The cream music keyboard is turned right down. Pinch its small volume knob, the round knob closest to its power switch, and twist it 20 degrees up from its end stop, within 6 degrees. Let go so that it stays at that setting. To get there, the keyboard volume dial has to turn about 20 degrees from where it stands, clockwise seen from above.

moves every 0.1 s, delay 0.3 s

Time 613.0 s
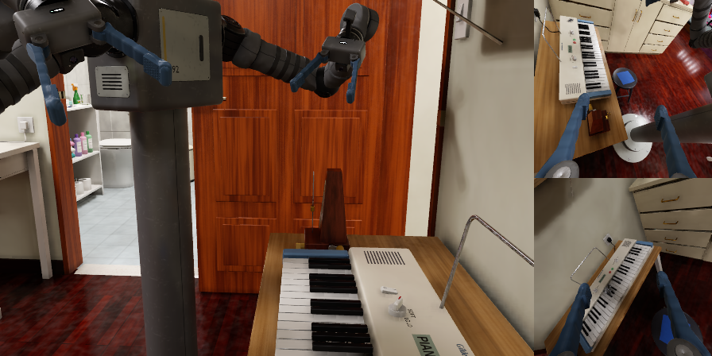C513 R458508388563557447424530442124e355526435 L532513512456565438413484546124e550509626

hold
R505505501500499501500
R514512502500497502500
R526522504500494504500
R536531506499491505487
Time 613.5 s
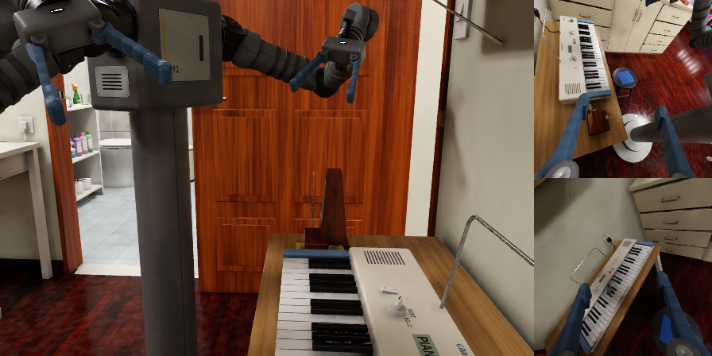C513 R458508388563557447424530442124e355526435 L532513512456565438413484546124e550509626

R545538508499489506500
R551543510499488507487e520494479
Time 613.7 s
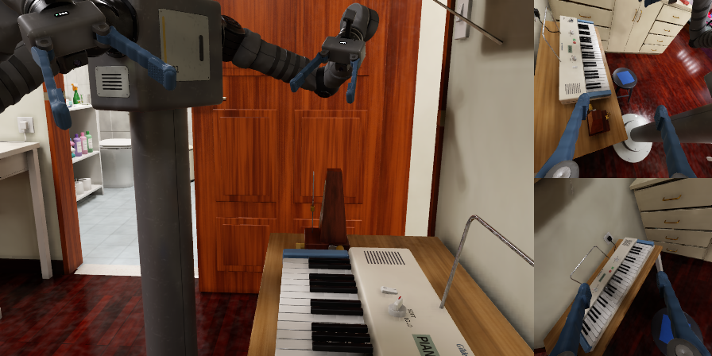C513 R461511388563558449425528440124e356526434 L532513512456565438413484546124e550509626

R555545510500488508500e525489473
R556547511500488509487e529486470
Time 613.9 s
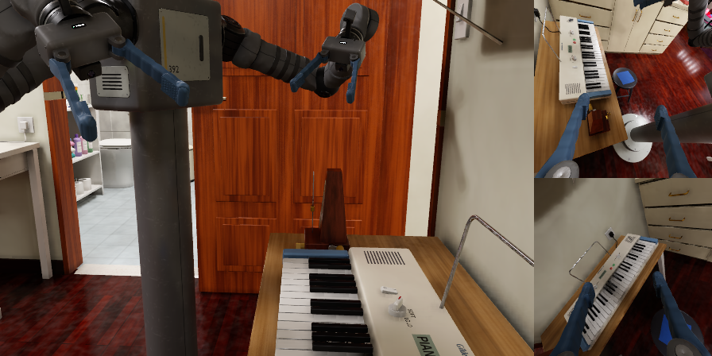C513 R468516389564560452428526436111e358525432 L532513512456565438413484546124e550509626

R556547510500488510500e535486468
R557547511500488510487e542492471
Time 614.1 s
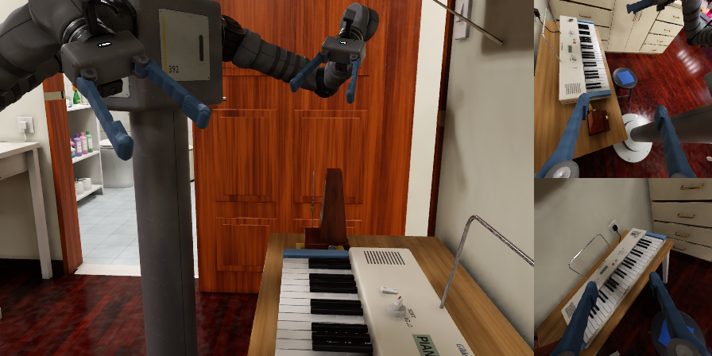C513 R476523391564562456431522431098e362524428 L532513512456565438413484546124e550508626

R557547511500488510500e551504477
R558547511500488510487e559517486
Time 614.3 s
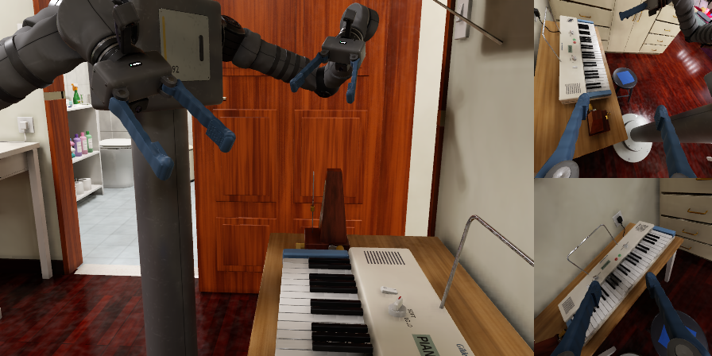C513 R485531392564566460435519427086e367521423 L532513512456565438413484546124e550508626

R558546511501488511500e565526494
R559545512501488511486e569529500
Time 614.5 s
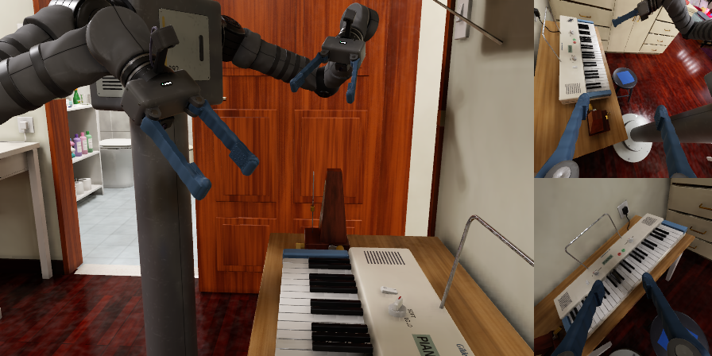C513 R494538394562569464438515423073e375521418 L532513512456565438413484546124e550508626

R560544512501488511500e572528504
R560544513501488512500e572525508
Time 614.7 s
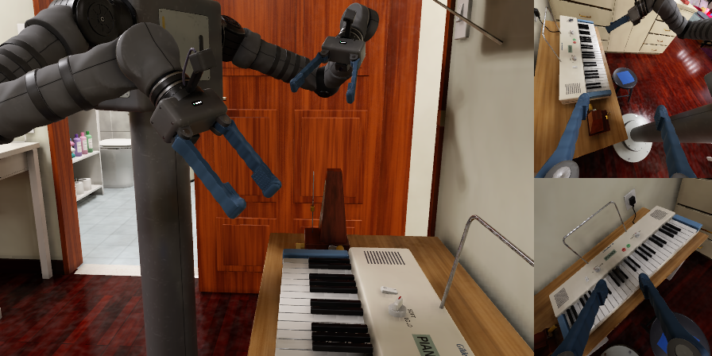C513 R503546395560573468442512419060e384525417 L532513512456565438413484546124e550508626

R560544513501488512500
R560544513501489512500
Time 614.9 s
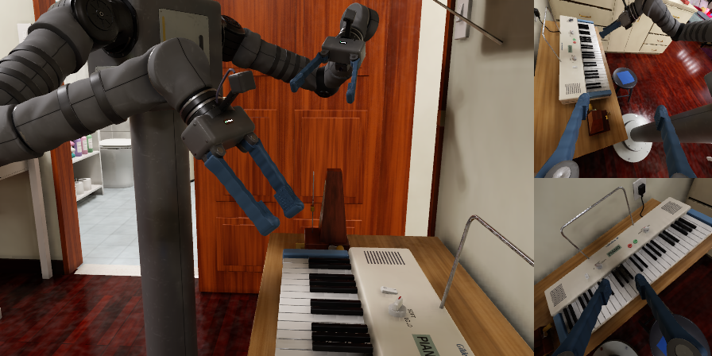C513 R512553397557577472447509416047e395529417 L532513512456565438413484546124e550508626

R558542513501489512500
R554539512501490511500
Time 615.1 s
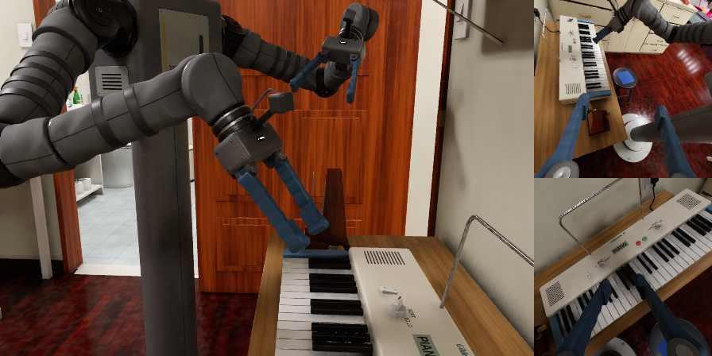C513 R521560399554581476452506412047e407533419 L532513512456565438413484546124e550508626

R547533511500492510500
R538527509500493508500
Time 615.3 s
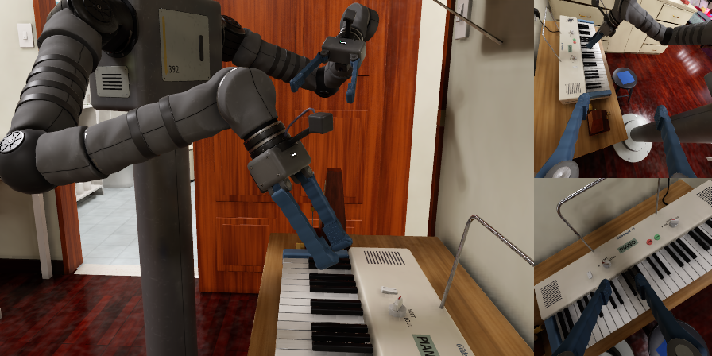C513 R531567401549585480457504410047e418534421 L532513512456565438412484546124e550508626

R527518507
R515510504
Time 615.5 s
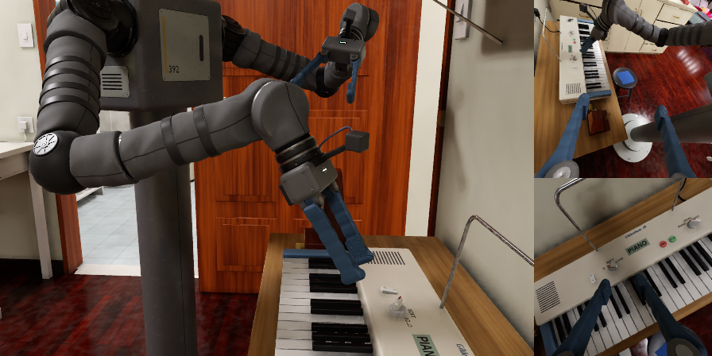C513 R539573403545588483462501408047e428535423 L532513512456565438413484546124e550508626

R507504501500499501500
hold
